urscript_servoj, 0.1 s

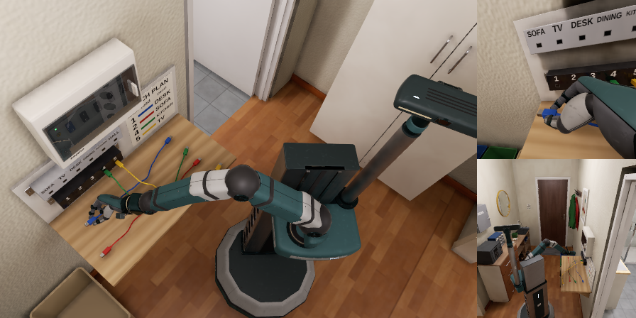R joints 96 45 90 -15 64, 14 -742 126, 48 -61 -63, -79 -61 0, 4, tips 17 33 124, 17 59 126, 6 45 63. Torso joints 614. Base. Camera 449 -385 1373, -48 11 -87, 3 99 11
servoj([1.6820, 0.7820, 1.5789, -0.2623, 1.1166])
rq_move(245)
set_thumb([0.017, 0.033, 0.124])
set_index([0.017, 0.059, 0.126])
set_middle([0.006, 0.045, 0.063])
set_torso([0.614])
set_base([0.000, 0.000, 0.0000])

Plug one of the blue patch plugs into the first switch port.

servoj([1.6821, 0.7833, 1.5770, -0.2613, 1.1159])
rq_move(255)
set_thumb([0.018, 0.045, 0.120])
set_index([0.019, 0.045, 0.121])
set_base([0.050, -0.001, -0.0657])
